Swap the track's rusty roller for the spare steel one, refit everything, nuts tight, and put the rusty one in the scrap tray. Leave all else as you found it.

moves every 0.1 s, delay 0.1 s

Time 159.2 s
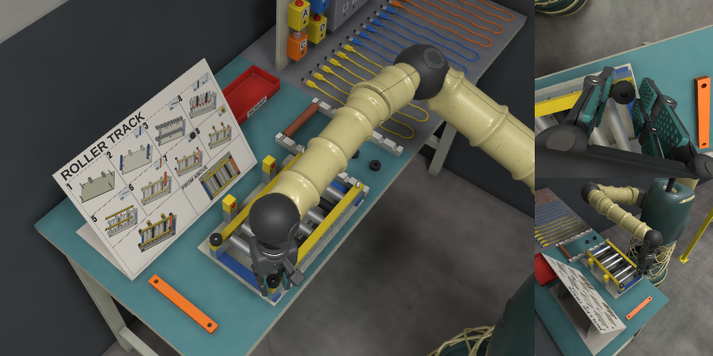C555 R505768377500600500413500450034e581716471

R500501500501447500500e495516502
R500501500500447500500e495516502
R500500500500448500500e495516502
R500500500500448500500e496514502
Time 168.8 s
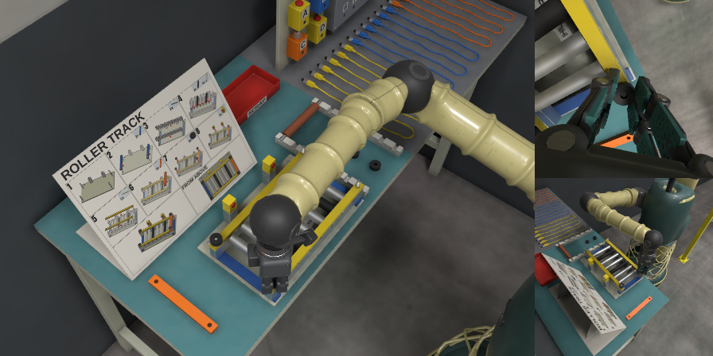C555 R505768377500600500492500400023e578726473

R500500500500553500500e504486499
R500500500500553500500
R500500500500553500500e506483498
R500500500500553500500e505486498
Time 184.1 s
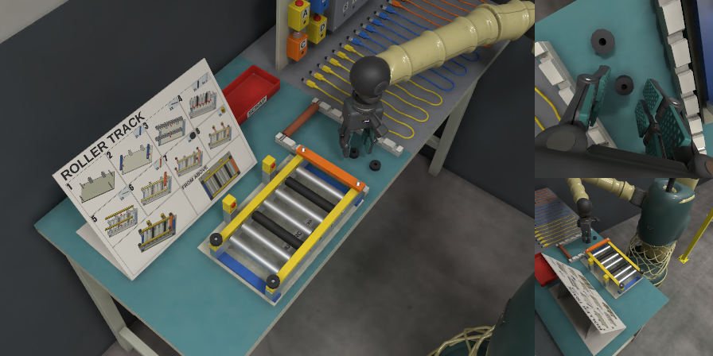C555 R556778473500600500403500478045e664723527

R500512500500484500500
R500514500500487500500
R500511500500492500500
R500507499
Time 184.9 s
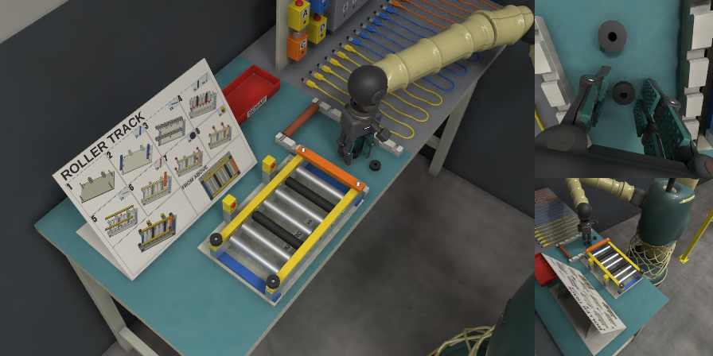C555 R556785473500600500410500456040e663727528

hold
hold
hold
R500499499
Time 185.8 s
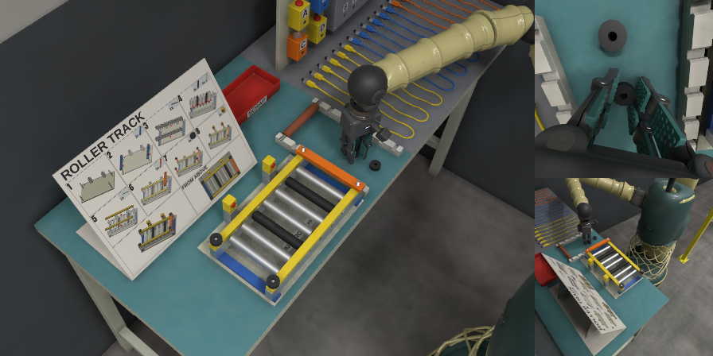C555 R556782473500600500410500456022e664726527

R500453499e500483495
R498452499500497500500e497484494
R488455496500485499500e486484492
R477462492501471499500e473486490
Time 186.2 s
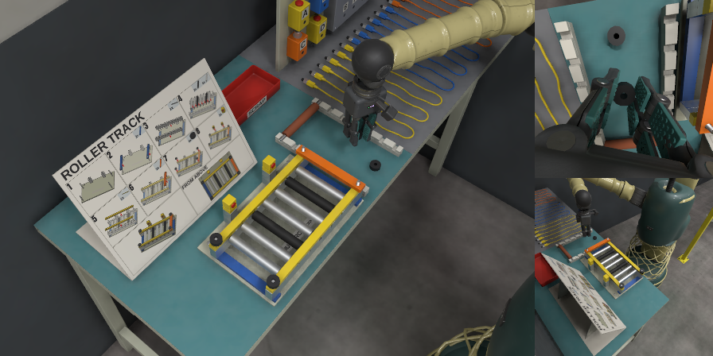C555 R554762473500600499415499448022e662718525

R467476488501459500500e465491490
R462490487500451500500e461498490
R461499487500449500500e459504490
R461501487500449501500e461506490
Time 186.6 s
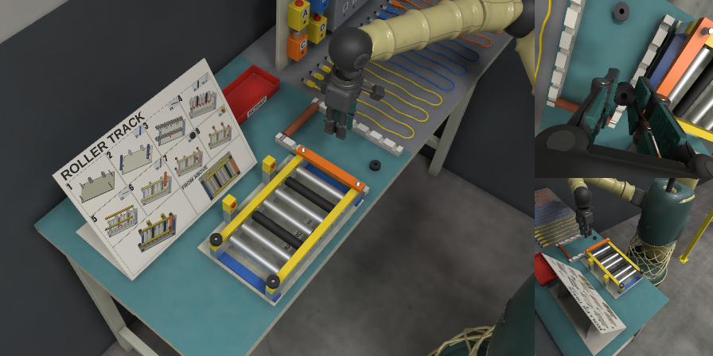C555 R538756467501600500467500406022e645717520

R463500487500452501500e463506489
R468500488500457501500e467506489
R479501492501473501500e480504493
R492501497501490501500
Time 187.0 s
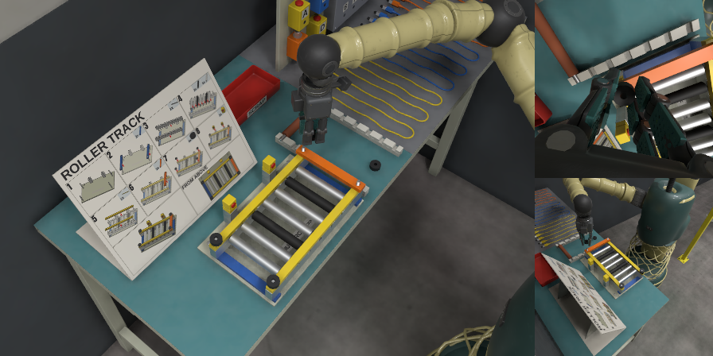C555 R525756463501600500526500404022e632719516

R500499500500498501500
R501499500
hold
R497506498
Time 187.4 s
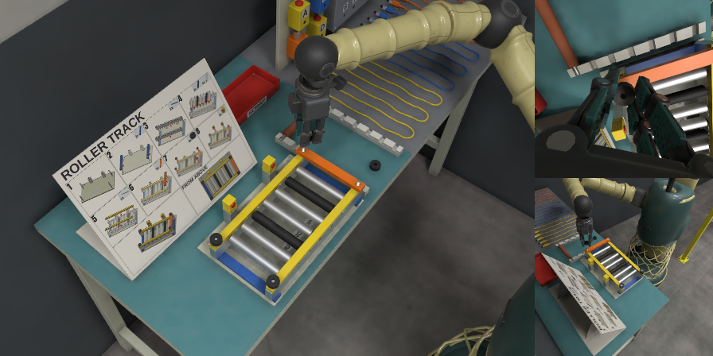C555 R525756463500600500528500404022e632719516

R494513498
R494515498
R497512499
R499509500
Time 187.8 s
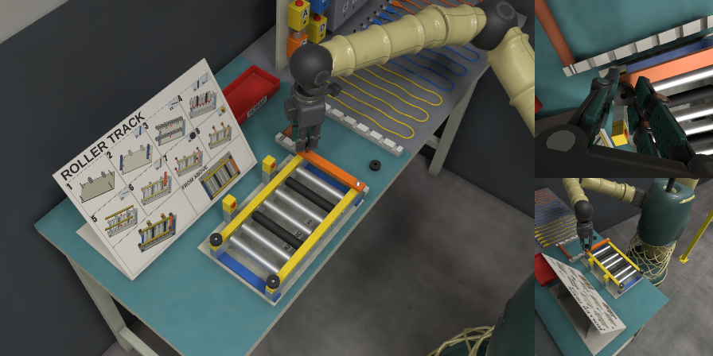C555 R523761462500600500528500404022e630721516

R500509500
R500506500
hold
hold
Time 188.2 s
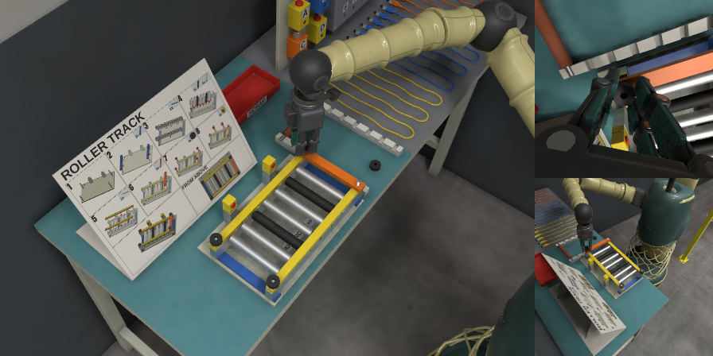C555 R523764462500600500528500404022e630721516

R500502499e499504501
R500504499500504500500e499504501
R500504500500522500500e499498499
R500501500500542500500e502492498
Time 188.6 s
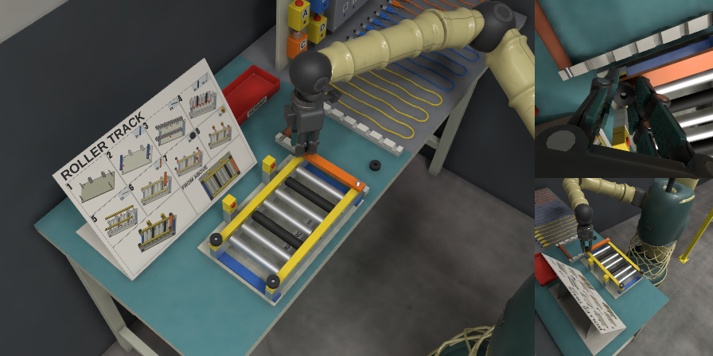C555 R523765462500600500514500401022e630722516

R500501500500551500500
R500501500500553500500e503489497
R500501500500553500500
R500501500499552500500e502490497
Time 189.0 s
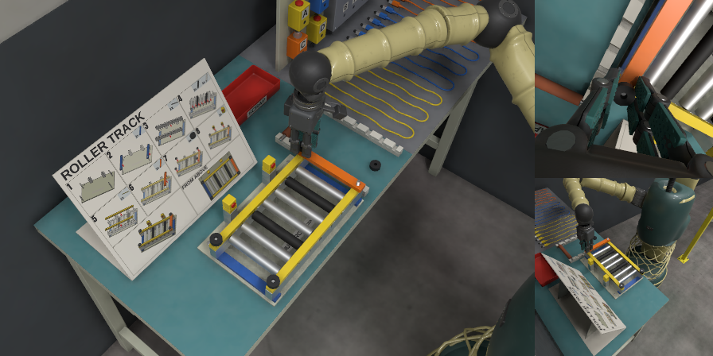C555 R523765462500600500440500420022e631716514

R500501500499552500500
R500501500500553500500e503489497
R500501500500553500500
R500501500499553500500e504488496
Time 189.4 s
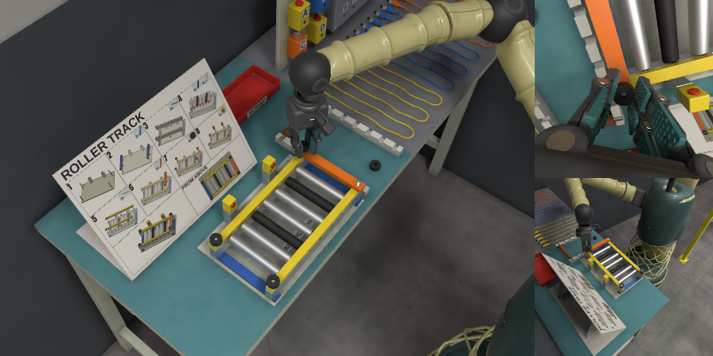C555 R523765462500600500401500486022e632711513

R500501500500553500500
R500501500500552500500e503487495
R500501500500552500500
R500501500500553500500e503486494
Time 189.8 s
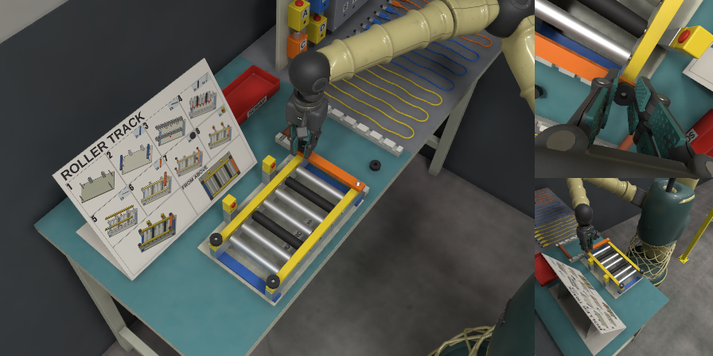C555 R523765462500600500421500561022e633705510

R500501500500553500500
R500501500500552500500e503486493
R500501500500552500500
R500501500500553500500e503484491
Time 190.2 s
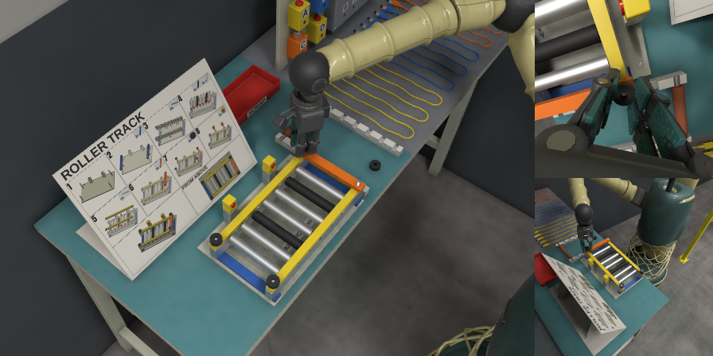C555 R523765462500600500488500599022e634698507

R500501499500553500500
R500501499500552500500e503483490
R500501499500552500500
R500501499499554500500e502481487
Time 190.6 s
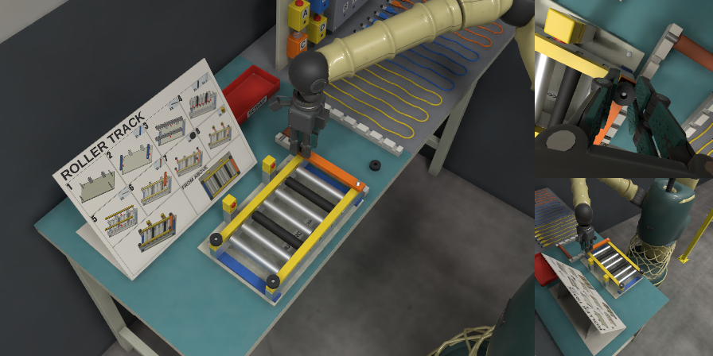C555 R523765462500600500563500578022e635690502

R500501499500555500500e502481487
R500501499500555500500
R500501499500555500500e502478482
R500501499500555500500
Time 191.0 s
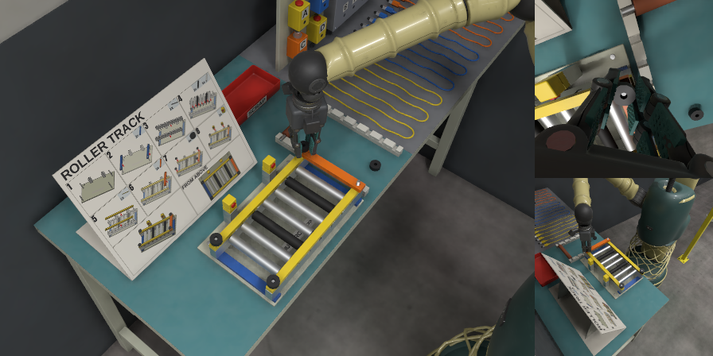C555 R523765462500600500600500505022e636681495

R500501499500555500500e501478479
R500501498500555500500
R500501498500551500500e499478477
R500501498500532500500
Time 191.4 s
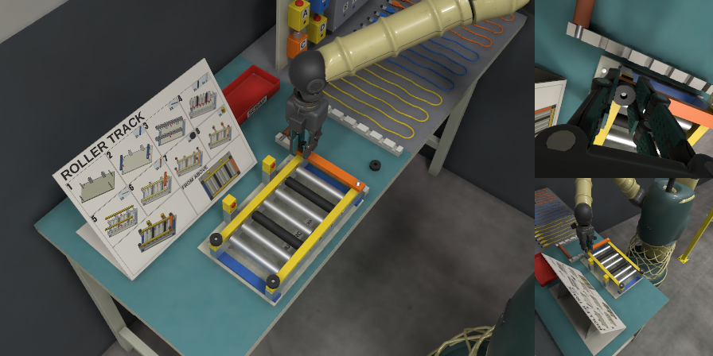C555 R523765462500600500573500431022e636671485

R500501499500511500500
hold
hold
R500501499500500500515
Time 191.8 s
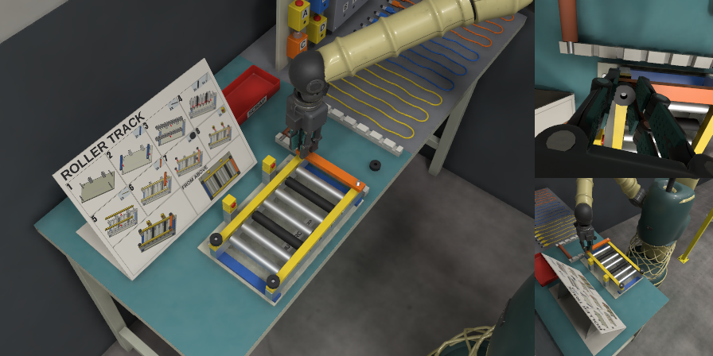C555 R523765462500600500565500424022e635670483

R500501498500500500512
hold
hold
R499499500500487500500
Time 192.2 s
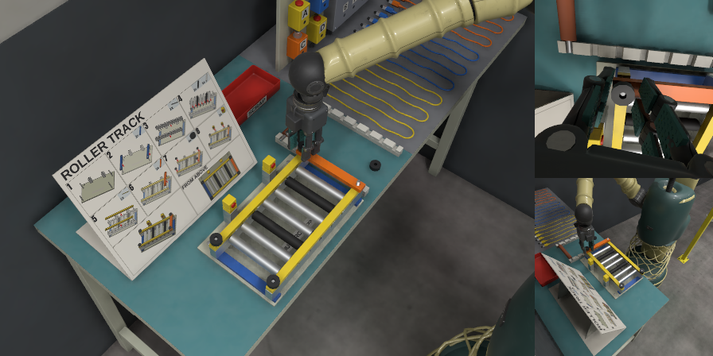C555 R523765462500600500565500424034e635670483

R499499500500465500500e502516519
R500500500500450500500e502524526
R501501501500445500500
R500500500500445500500e501524522
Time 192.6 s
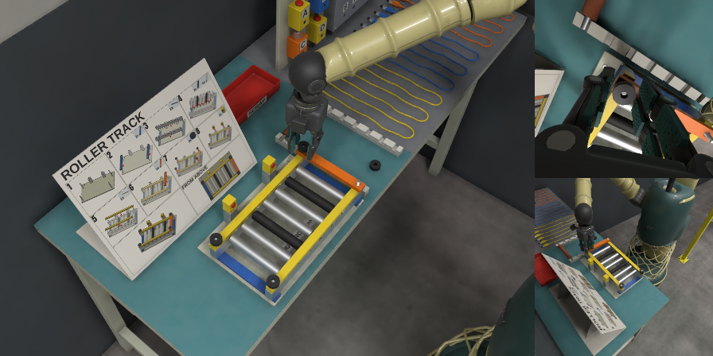C555 R523765462500600500598500480034e636678492

R500499499500445500500e500525522
R500500500500445500500
R500501500500445500500e499522517
R500500499500445500500
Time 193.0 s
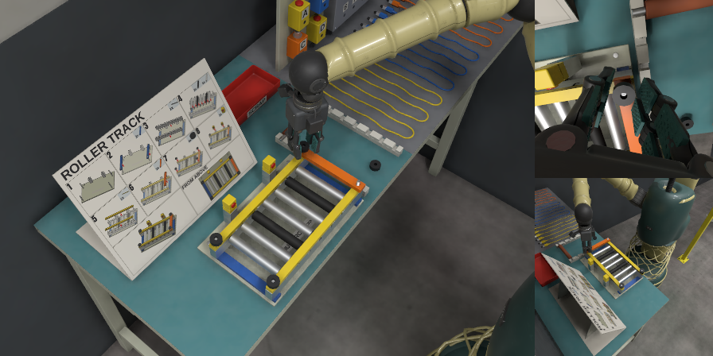C555 R523765462500600500581500559034e636688500

R500500500500446500500e498521514
R500500500501448500500
R500500500501448500500e497519512
R500500499500447500500
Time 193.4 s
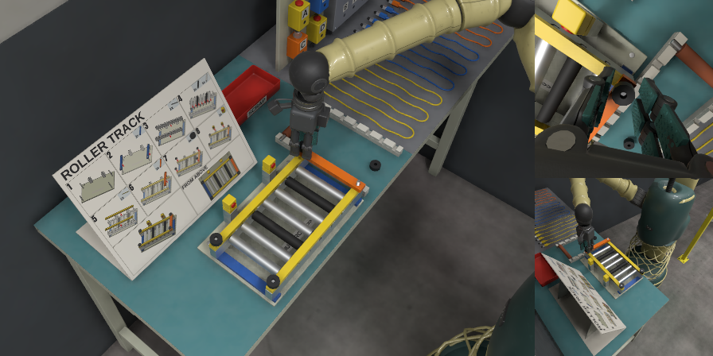C555 R523765462500600500513500599034e635696506

R500501500500448500500e498518510
R500500500500448500500
R500499499500447500500e497517508
R500499499500447500500
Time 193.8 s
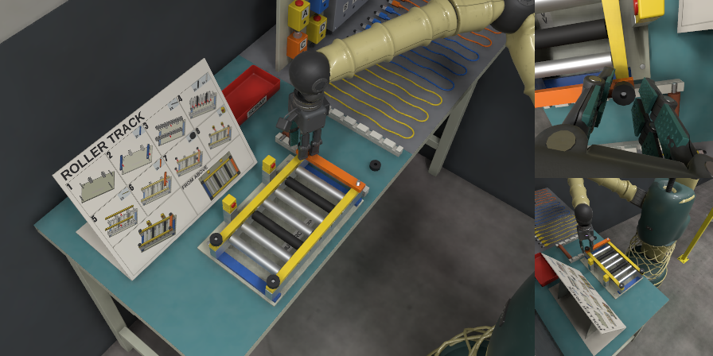C555 R523765462500600500438500579034e634704510

R500501500500448500500e497516507
R500500500500448500500
R500500500501448500500e496515506
R500499499501448500500
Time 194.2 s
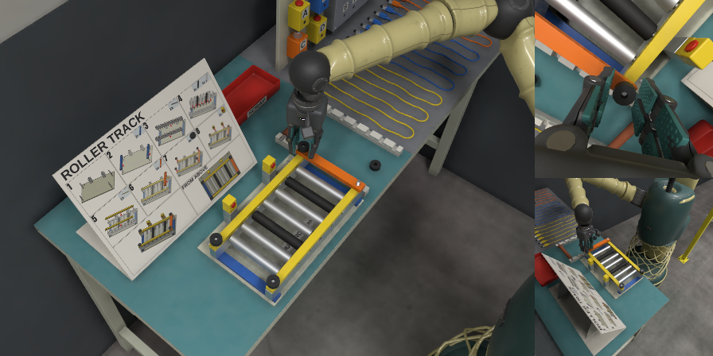C555 R523765462500600500401500511034e633710512

R500501499500447500500e497514505
R500500499500447500500e497515505
R500500500500448500500
R500500500500448500500e497512504
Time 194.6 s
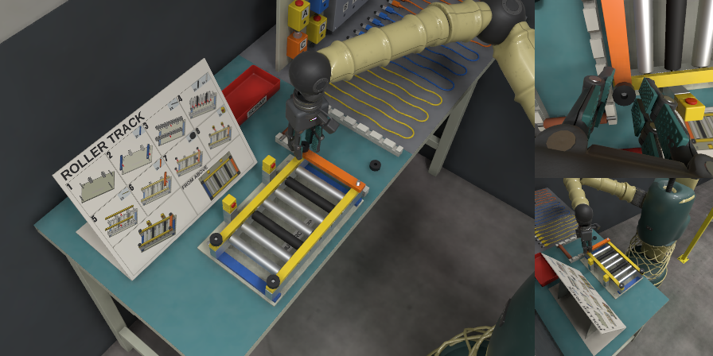C555 R523765462500600500423500437034e631715514

R500500500500447500500
R500500500500447500500e497514504
R500500499500448500500
R500500499500448500500e496511502
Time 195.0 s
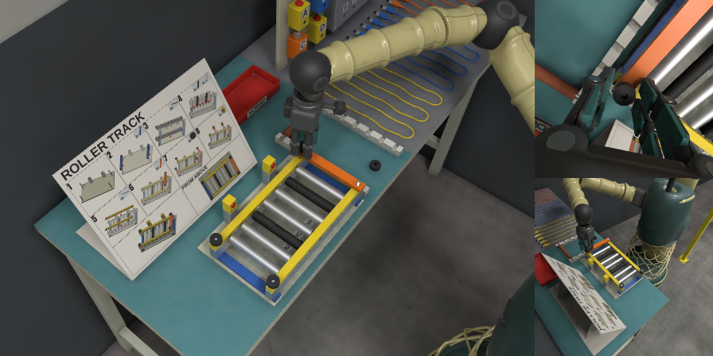C555 R523765462500600500491500400034e630721516

R500500500501459500500
R500500500500480500500
hold
hold
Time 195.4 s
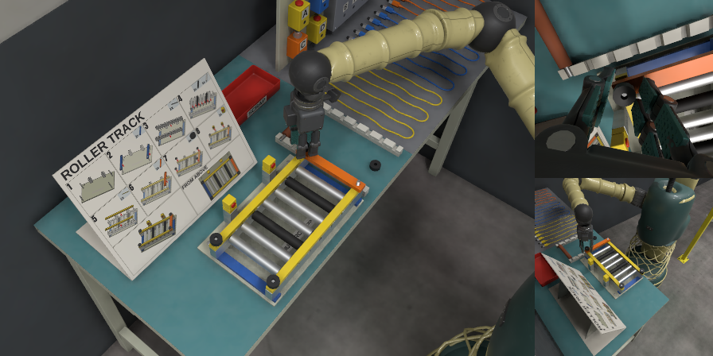C555 R523765462500600500528500404034e630723516

R500500499500501500479
hold
hold
R500499500
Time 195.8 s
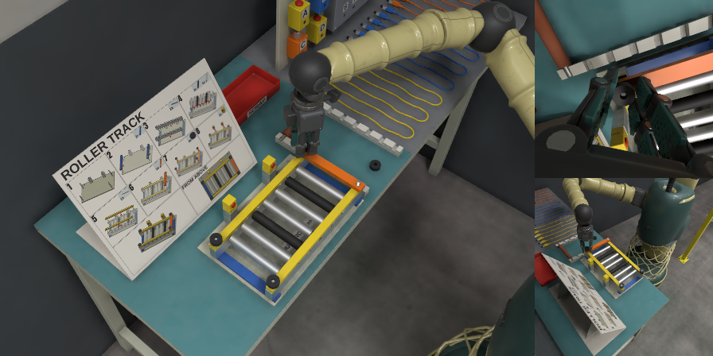C555 R523765462500600500528500404024e630723516

R500499500500512500500e500499500
R500499500500533500500
R500499500500547500500e502492498
R500499500500552500500
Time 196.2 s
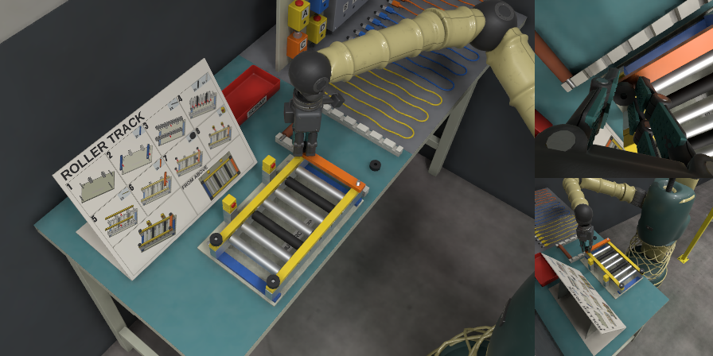C555 R523765462500600500486500401023e630721516

R500499500500553500500e503488497
R500499500500553500500
R500499500500552500500e502488496
R500499500500552500500
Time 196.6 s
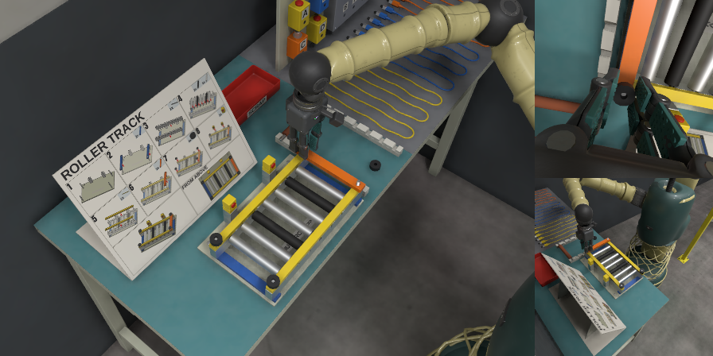C555 R523765462500600500420500441023e631715514

R500499500500553500500e503488496
R500499500500553500500
R500499500500553500500e503487495
R500499500500553500500
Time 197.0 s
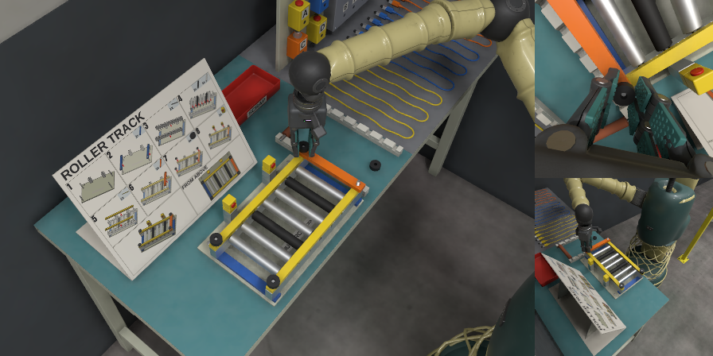C555 R523765462500600500401500517023e633710512

R500499500500552500500e503486494
R500499500500552500500
R500499500499553500500e503486494
R500499500500553500500
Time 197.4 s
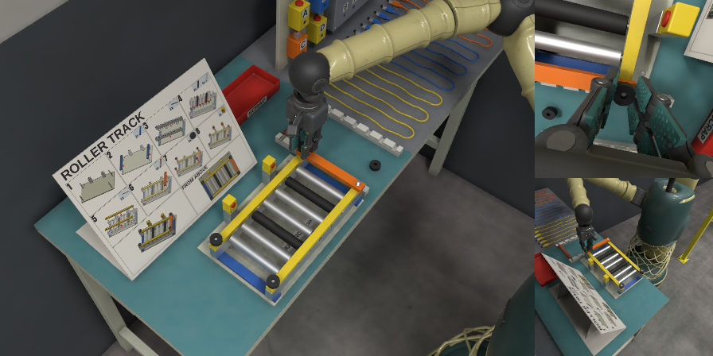C555 R523765462500600500443500582023e634703509

R500499500500552500500e502485492
R500499499500552500500
R500499499500553500500e502484491
R500499499500553500500
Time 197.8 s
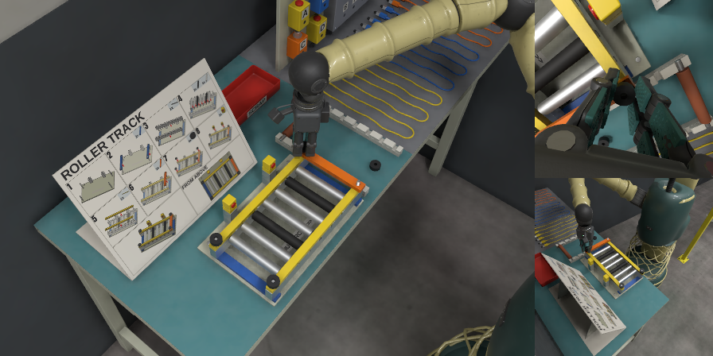C555 R523765462500600500519500598023e635696506

R500499499499552500500e503482489
R500499499499553500500e502482489
R500499499500554500500e502481487
R500499499500555500500
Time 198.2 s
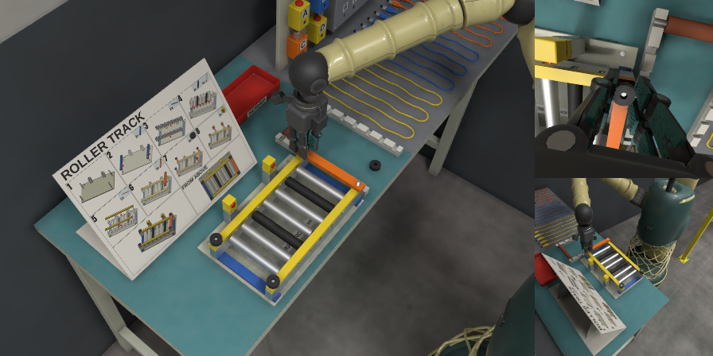C555 R523765462500600500584500555023e635688500

R500499499500555500500e502479483
R500499499500555500500
R500499499500555500500e501478481
R500499499500555500500
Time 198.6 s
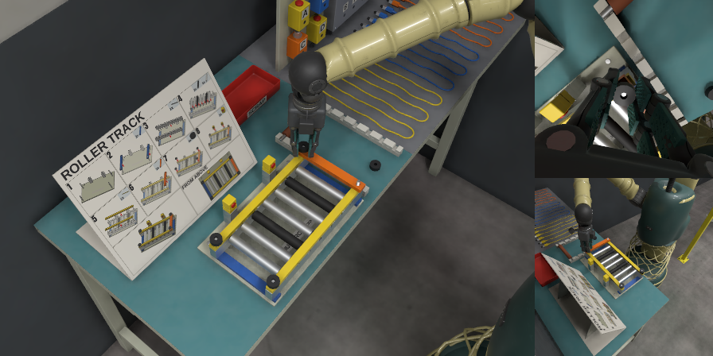C555 R523765462500600500597500474023e636678492

R500499499500555500500e499477476
R499498499500543500500
R499498499500521500500
hold
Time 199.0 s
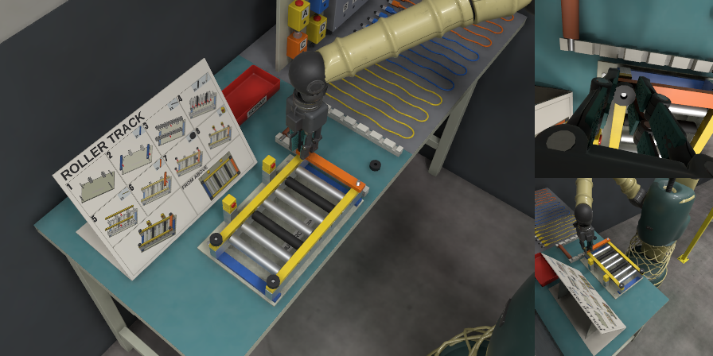C555 R523765462500600500565500424023e636671484

hold
R500498499500499500514
R499498499500499500511
hold
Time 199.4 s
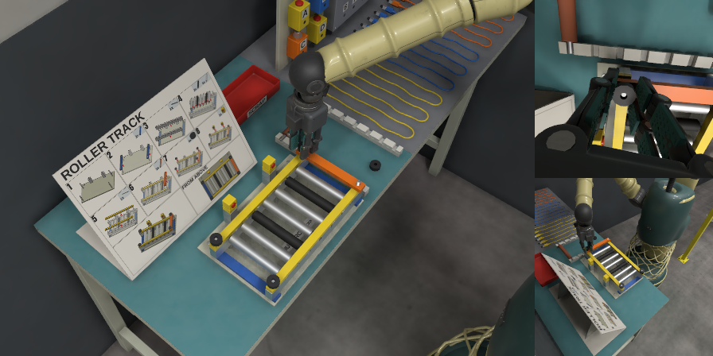C555 R523765462500600500565500424035e635671484

hold
R501501500500496500500
R501500499500477500500e501512514
R500500499500456500500
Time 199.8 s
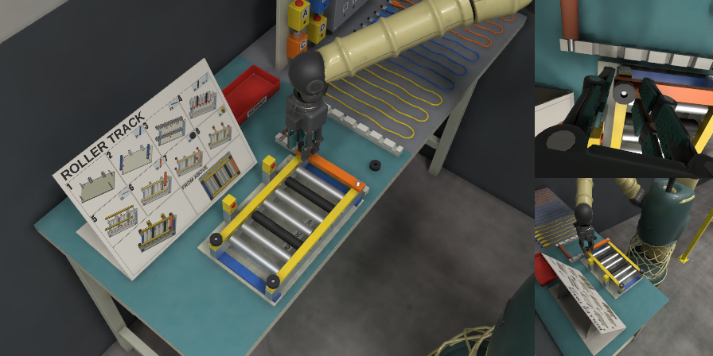C555 R523765462500600500576500434034e636673486

R500501501500446500500e501524525
R500500500500445500500e500526525
R500500500500445500500
R500500500500445500500e499523519
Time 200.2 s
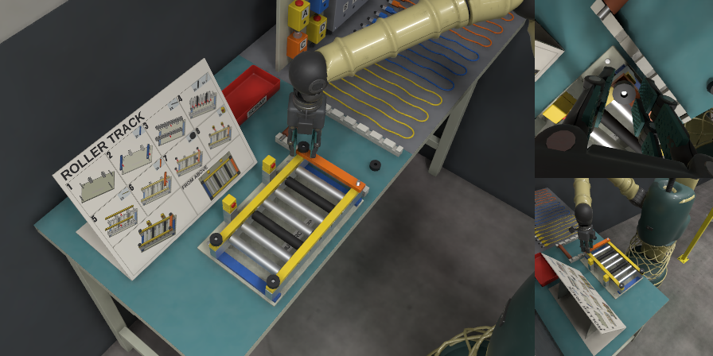C555 R523765462500600500599500511034e636683496

R500500499501445500500
R500500500500445500500e499522516
R500500500500446500500
R500501500500447500500e498520513
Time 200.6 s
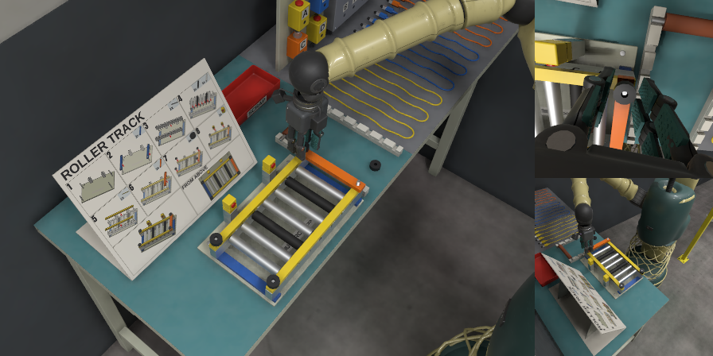C555 R523765462500600500559500581034e635692503

R500500499500448500500e497520512
R500500500500448500500
R500500500500448500500e498517510
R500500499501447500500
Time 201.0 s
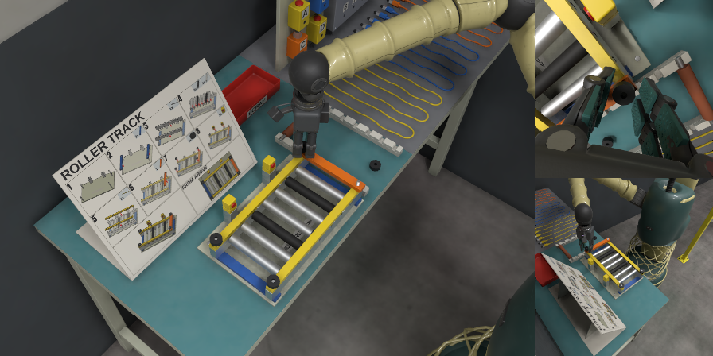C555 R523765462500600500484500599034e634700508

R500501500501447500500e497517508
R500500499500448500500
R500500500500448500500e497517508
R500499500500447500500
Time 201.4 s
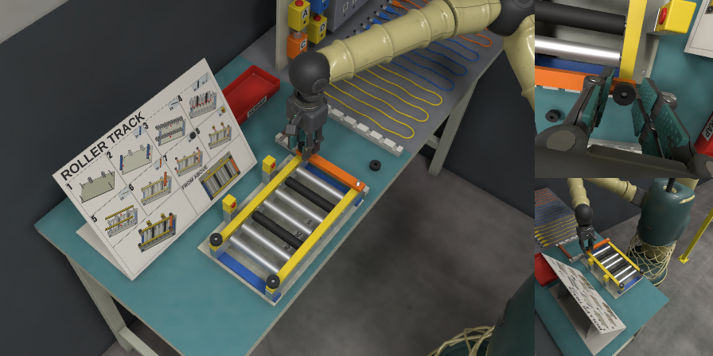C555 R523765462500600500418500557034e633707511

R500500500500447500500e497515506
R500500499500448500500
R500501499500448500500e497515505
R500500499500447500500
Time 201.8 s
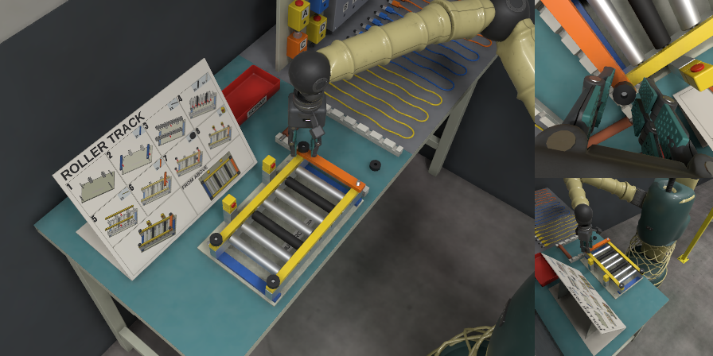C555 R523765462500600500402500481034e632713513

R500500500500448500500e497514505
R500499500500448500500
R500501500500447500500e497513504
R500500500501447500500
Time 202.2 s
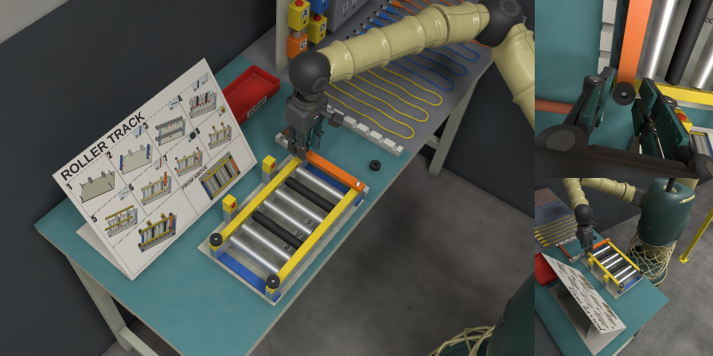C555 R523765462500600500445500417034e631718515

R500500500500448500500e496513503
R500499499500448500500
R500501500500451500500e498511503
R500500499500469500500
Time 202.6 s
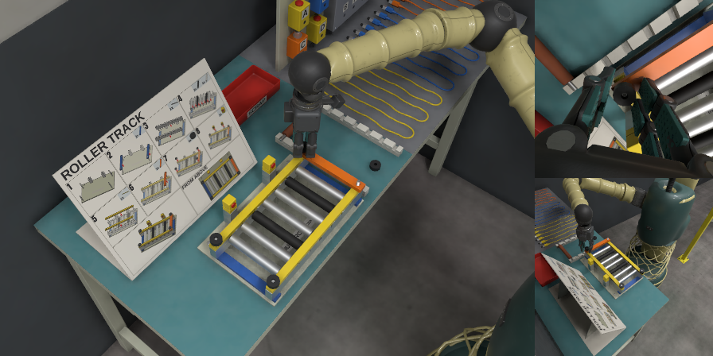C555 R523765462500600500519500402034e630723516

hold
hold
R500500499500500500480
hold
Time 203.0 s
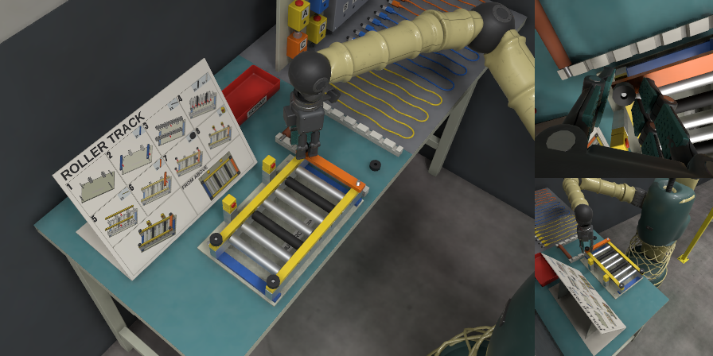C555 R523765462500600500528500404034e629723516

hold
R500499500
R500499500500504500500
R500499500500522500500e500497499
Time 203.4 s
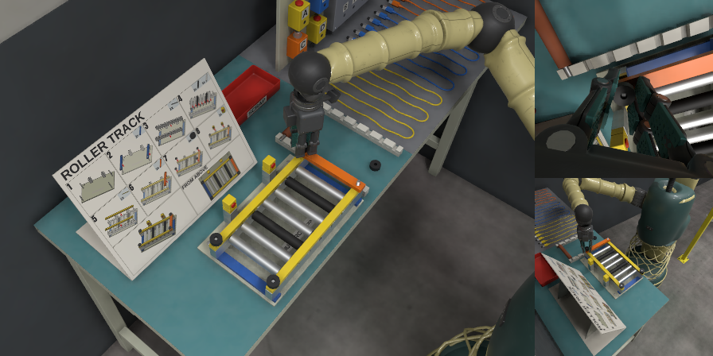C555 R523765462500600500526500403023e629723516

R500499500500542500500
R500499500500551500500e502489497
R500499500500553500500
R500499500500553500500e503489497
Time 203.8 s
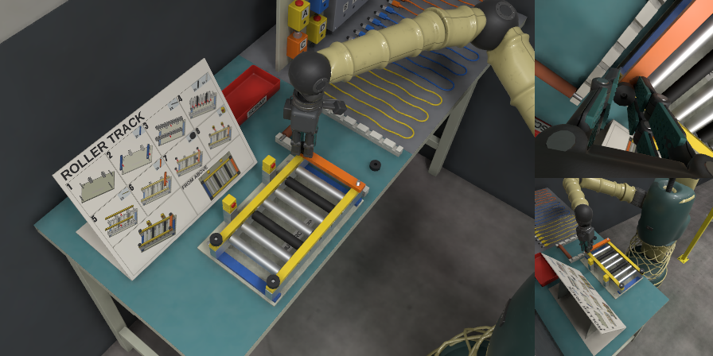C555 R523765462500600500457500409023e631719515

R500499500500553500500
R500499500500552500500e503489497
R500499500500552500500
R500499500500553500500e503488496
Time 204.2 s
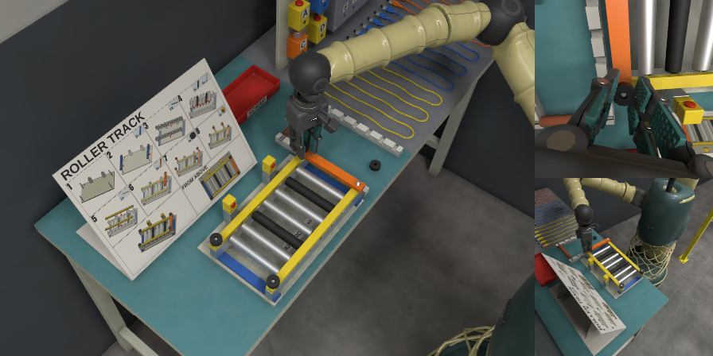C555 R523765462500600500406500467023e632714514

R500499500500553500500
R500499500500553500500e503487495
R500499500500553500500
R500499500500552500500e503485494
